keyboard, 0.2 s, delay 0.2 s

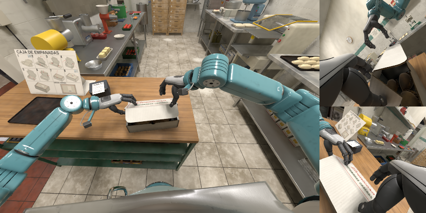R 31 332 331, -24 97 -3, -49 -9 87, 60, tips 15 9 124, 21 84 126, 4 84 125. L -152 413 344, 54 81 22, -73 58 -36, 57, tips 14 -9 124, 21 -83 126, 4 -81 126. Base. Camera 557, 0 76 65, 100 0 0

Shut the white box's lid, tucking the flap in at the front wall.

R> a11 f2 s3 k4 e8 l3 x1 L> a12 r21 s1 i1 j1 z3 thumb 1 2 0 index 0 -3 0 middle 0 -3 0
